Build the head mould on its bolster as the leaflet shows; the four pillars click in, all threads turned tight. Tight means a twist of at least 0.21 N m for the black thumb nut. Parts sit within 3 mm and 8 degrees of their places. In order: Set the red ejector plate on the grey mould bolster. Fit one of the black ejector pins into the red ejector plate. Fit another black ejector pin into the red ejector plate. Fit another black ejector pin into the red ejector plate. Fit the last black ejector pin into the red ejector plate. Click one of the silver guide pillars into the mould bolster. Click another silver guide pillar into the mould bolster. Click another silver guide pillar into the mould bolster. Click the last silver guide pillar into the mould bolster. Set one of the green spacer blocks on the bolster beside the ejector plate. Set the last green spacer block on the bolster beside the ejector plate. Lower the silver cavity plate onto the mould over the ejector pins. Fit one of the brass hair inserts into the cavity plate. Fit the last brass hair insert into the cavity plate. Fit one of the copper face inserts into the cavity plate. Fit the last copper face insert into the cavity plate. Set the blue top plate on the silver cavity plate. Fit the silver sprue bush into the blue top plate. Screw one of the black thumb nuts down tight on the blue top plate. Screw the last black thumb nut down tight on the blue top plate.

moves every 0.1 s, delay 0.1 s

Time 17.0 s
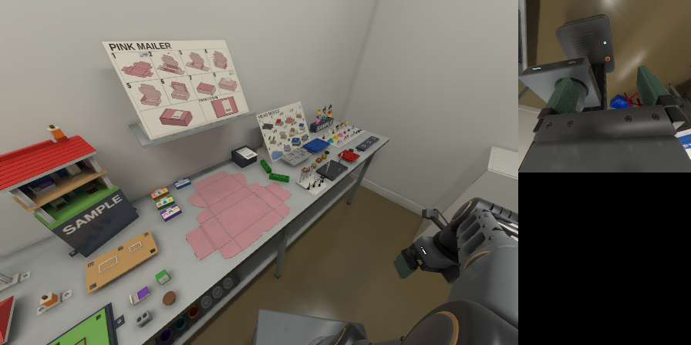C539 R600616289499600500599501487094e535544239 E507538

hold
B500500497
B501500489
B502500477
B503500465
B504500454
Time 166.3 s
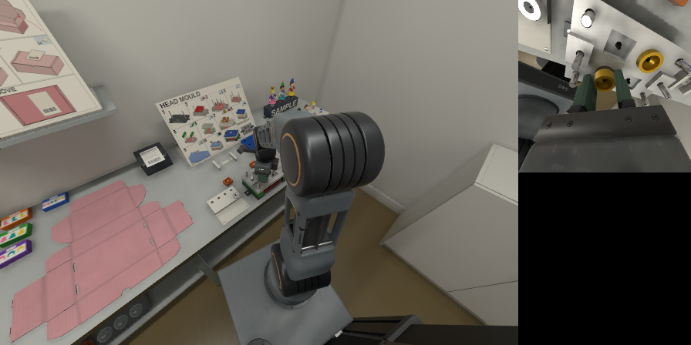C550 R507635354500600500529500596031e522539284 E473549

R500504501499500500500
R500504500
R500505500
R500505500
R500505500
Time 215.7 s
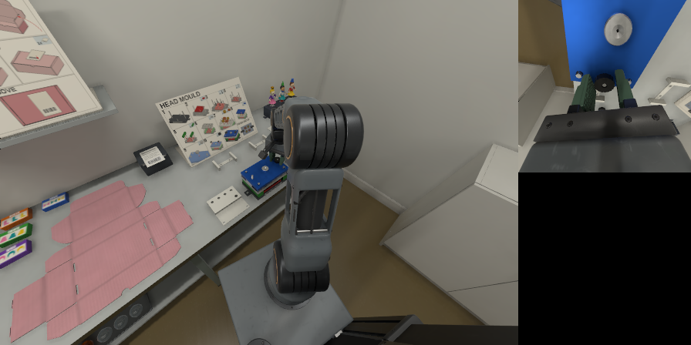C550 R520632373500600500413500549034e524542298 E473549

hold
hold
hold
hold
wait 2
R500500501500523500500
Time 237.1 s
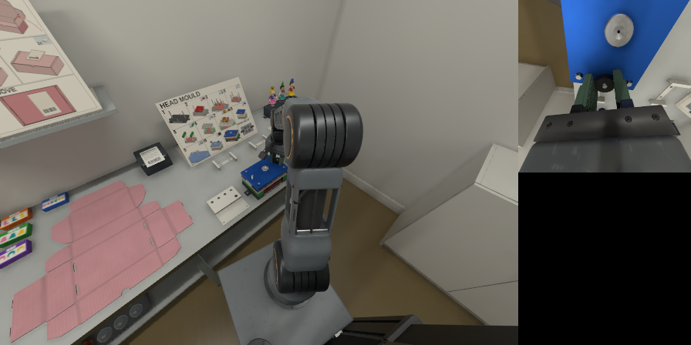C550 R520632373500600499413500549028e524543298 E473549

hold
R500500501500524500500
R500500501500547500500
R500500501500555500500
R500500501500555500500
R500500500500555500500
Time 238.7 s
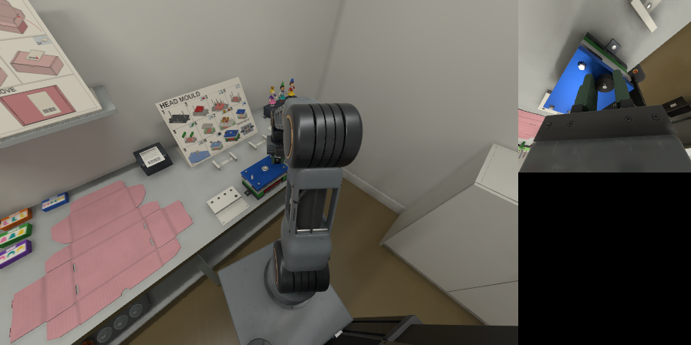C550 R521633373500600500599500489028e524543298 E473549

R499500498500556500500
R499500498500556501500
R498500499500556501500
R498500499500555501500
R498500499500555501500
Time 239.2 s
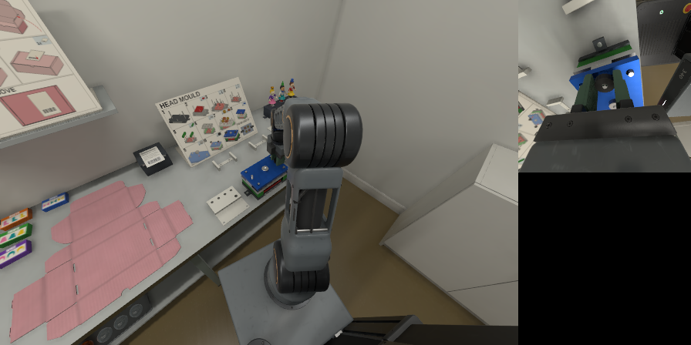C550 R521633373500600500541500409028e524543298 E473549

R498500499500556501500
R500500500500500500500
hold
hold
R500500500
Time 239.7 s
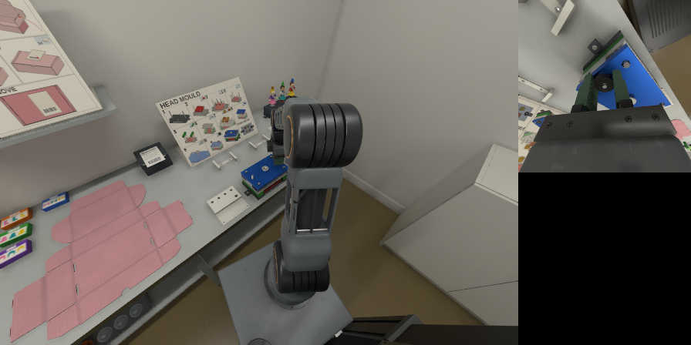C550 R521633373500600499511499401027e524543298 E473549

hold
R500500500500499500510
R500500500500499500509
hold
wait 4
R500500500500486500500
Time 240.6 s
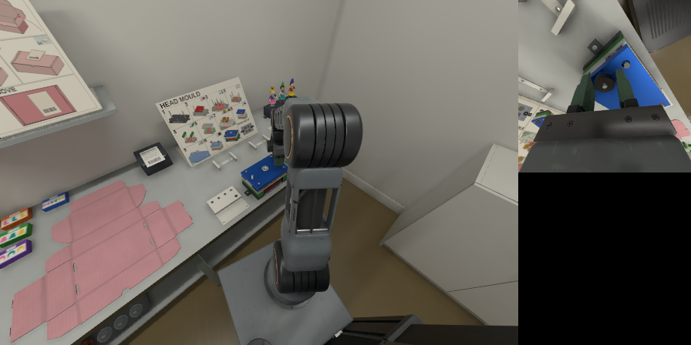C550 R521633373500600499511499401036e524543298 E473549

R500500500500464500500
R500500500500451500500
R500500500500448500500
R500500500500447500500
R500500500499447500500
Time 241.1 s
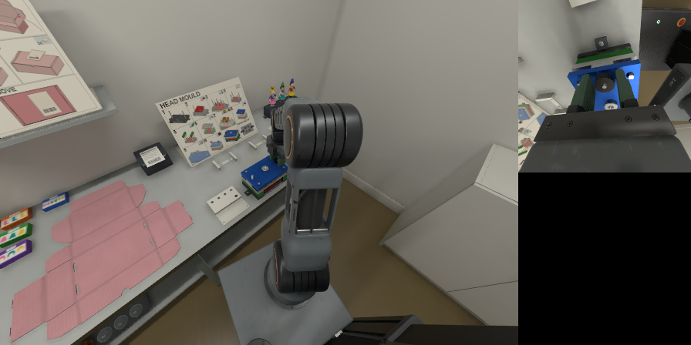C550 R521633373500600500569500427036e524543298 E473549

R500500500499446500500
R500500500500446500500
R500500500500447500500
R500500500500447500500
R500500500500447500500
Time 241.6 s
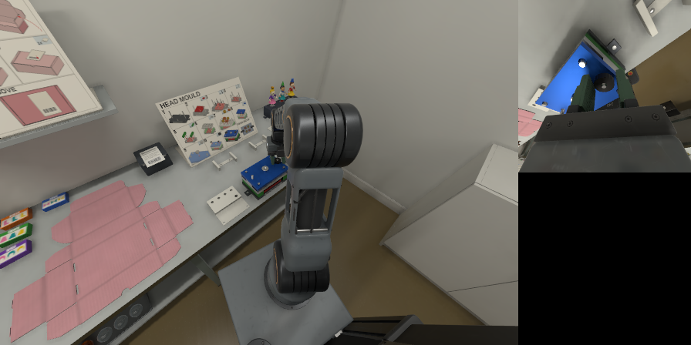C550 R521633373500600499598500519036e524543298 E473549

R500499500500447500500
R500499500500461500500
R500500500500482500500
hold
hold
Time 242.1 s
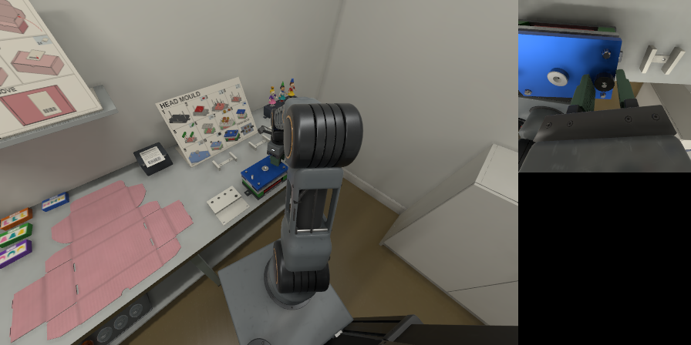C550 R521632373500600500559501581036e524543298 E473549

R500494500
R500487501
R502480503500499500500
R507478507500498500500
R515484517500496500500
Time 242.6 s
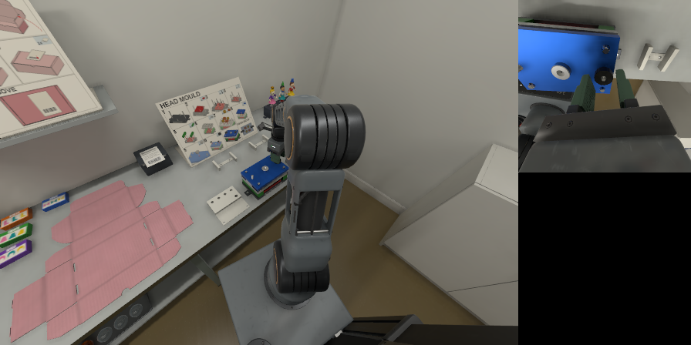C550 R521627374500600500558501581036e524542297 E473549

R523493526500495500505
R529504533499493500500
R531512535500492500500
R532516536500492500500
R532517536500492499500
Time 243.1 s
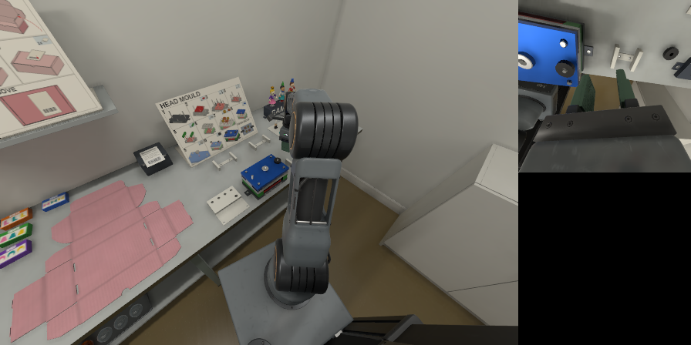C550 R534625388499600499549501587041e528547308 E473549

R532518536501492499500
R532519536501492500500
R531520535501492500500
R529522533500493500500
R523523526500494500500
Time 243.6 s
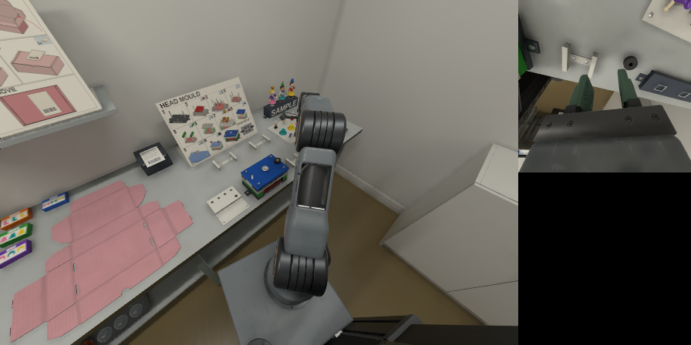C550 R551635407499600499535501594041e536563327 E473549

R516524519501496500500
R509519511501498499500
R503513504
R500506501
hold
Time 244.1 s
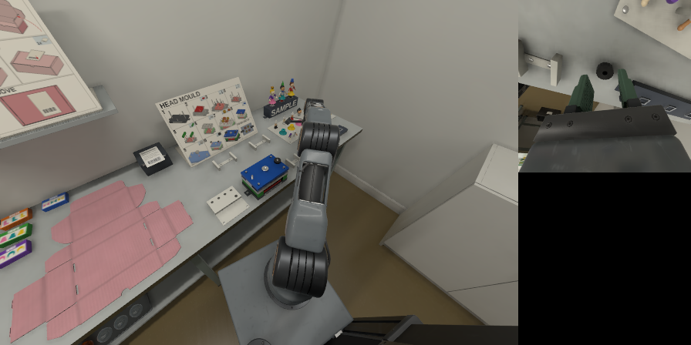C550 R559646416500600499529501596041e541575336 E473549

hold
hold
hold
R500503500
R500507500500500501500
R500512500
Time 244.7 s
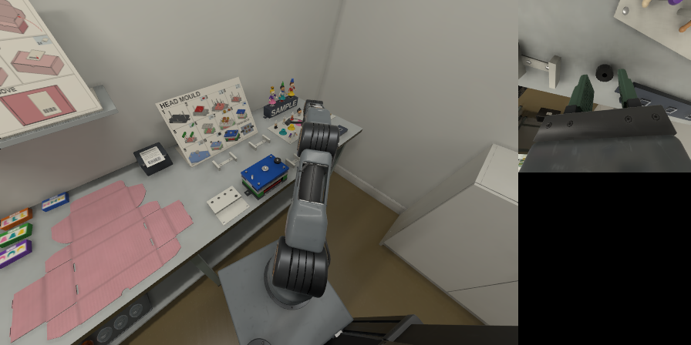C550 R559647416500600500529500596041e541576336 E473549

R500515499
R500512499
R500507500
hold
hold
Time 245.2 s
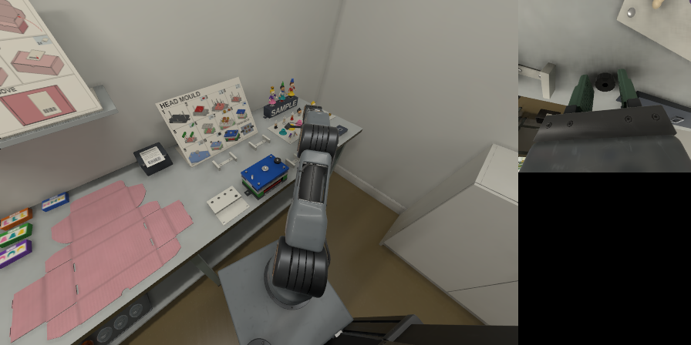C550 R559653416499600499529501596041e541577337 E473549

R500500500500500500460
hold
hold
hold
hold
hold
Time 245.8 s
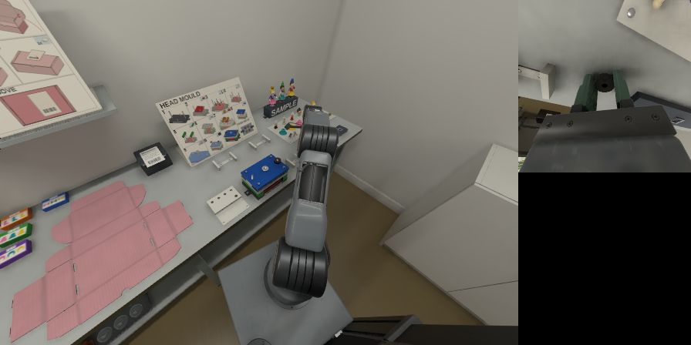C550 R559653416499600499529501596028e541578337 E473549

hold
hold
R500492500
R499483499500499500500
R495471495500498500500
R490464489500496500500
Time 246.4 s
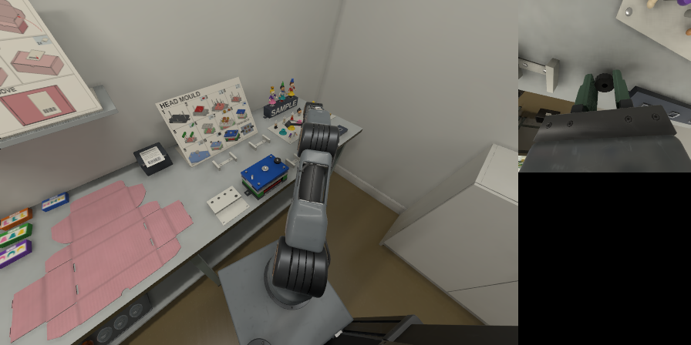C550 R559648415499600499528501596027e541576336 E473549

R482460482500492500500
R474463474500489500500
R469470469500486500500
R466476465499485500500
R464482463499484500500
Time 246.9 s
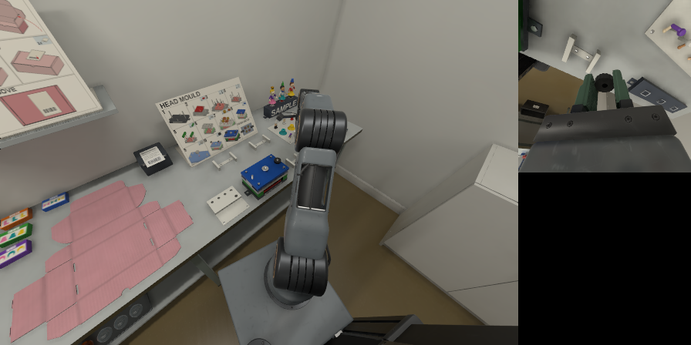C550 R546629403499600500509500600027e534559323 E473549

R462487462499483500500
R461491462499483500500
R462493462499483500500
R461495461500483500500
R461497461500483500500
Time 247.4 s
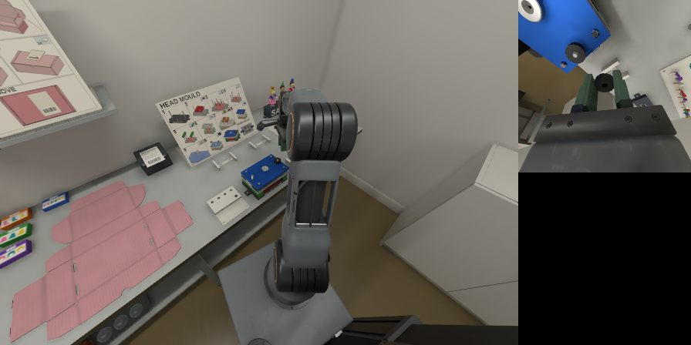C550 R526623382500600500478500598027e526545304 E473549

R461499461499483501500
R461500461499483501500
R461500461499483500500
R463501462500483500500
R467504467500485500500
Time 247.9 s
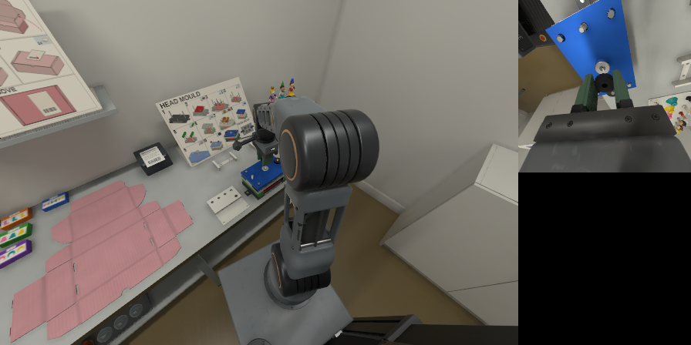C550 R505622361500600500449501586027e522539287 E473549

R473507473499488500500
R483510484499493501500
R492510492499497501500
hold
R499502500
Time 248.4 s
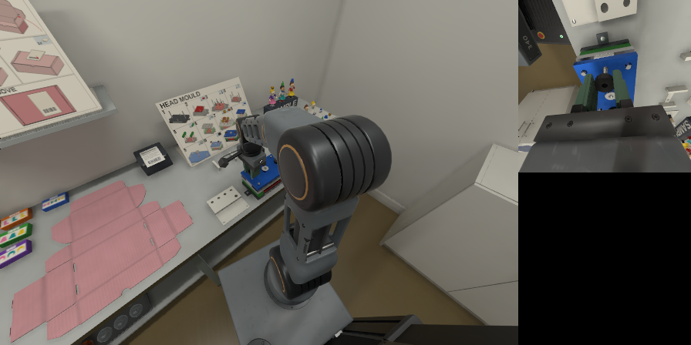C550 R494626351500600499437501577027e521538280 E473549

hold
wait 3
R500502500
R500504500
R500505500
R500504500501500500500
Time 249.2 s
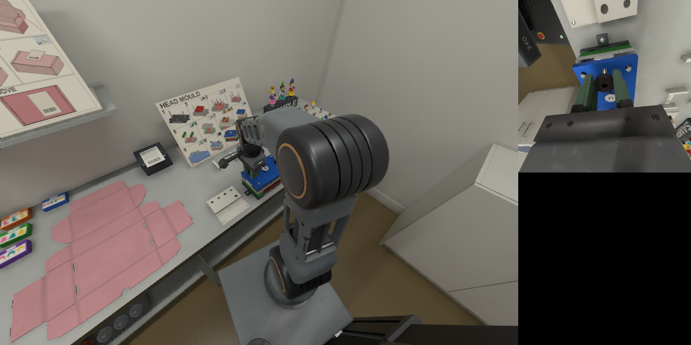C550 R494627351500600499437501577027e521538281 E473549

R500505500
R500505500
R501506500
R501506500
R500505500
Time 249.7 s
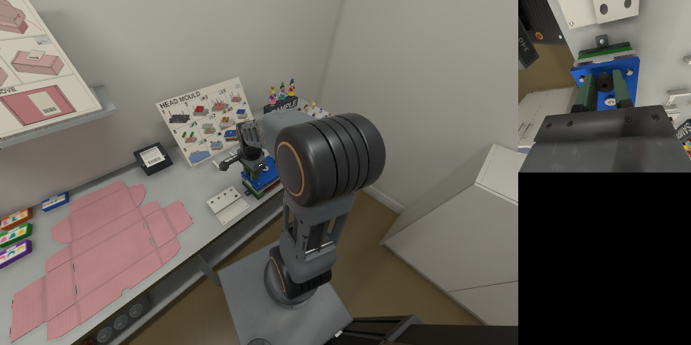C550 R495630351500600500437500577027e521538282 E473549

hold
R500500500
hold
hold
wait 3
R500500500500522500500
